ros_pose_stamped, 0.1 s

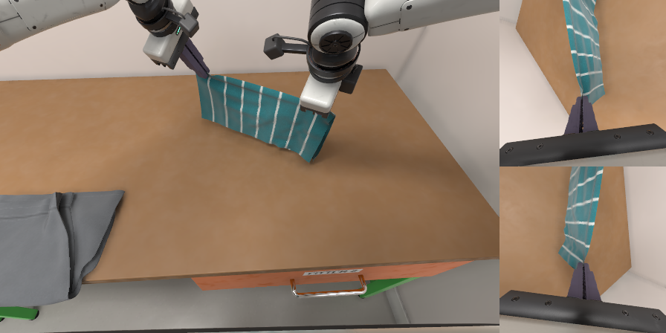R 548 -170 999, 45 -25 -86, 75 -41 51, 3. L 703 109 998, 45 -25 -86, -75 41 -51, 3. Base. Head -1 53. Camera 145 -1 1323, 61 -1 -80, -2 -100 0
right_pose: {position: {x: 0.5483, y: -0.1697, z: 0.9987}, orientation: {x: 0.829, y: 0.492, z: 0.135, w: 0.230}}
right_gripper: {position: 0.0027}
left_pose: {position: {x: 0.7025, y: 0.1092, z: 0.9981}, orientation: {x: -0.492, y: 0.829, z: -0.231, w: 0.133}}
left_gripper: {position: 0.0029}
base: {forward: 0.0000, left: 0.0000, turn_left: 0.000}
head: {pan: -0.019, tilt: 0.920}

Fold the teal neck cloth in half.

right_pose: {position: {x: 0.5508, y: -0.1794, z: 0.9968}, orientation: {x: 0.836, y: 0.471, z: 0.137, w: 0.245}}
right_gripper: {position: 0.0054}
left_pose: {position: {x: 0.7155, y: 0.0936, z: 0.9972}, orientation: {x: -0.473, y: 0.834, z: -0.246, w: 0.140}}
left_gripper: {position: 0.0050}
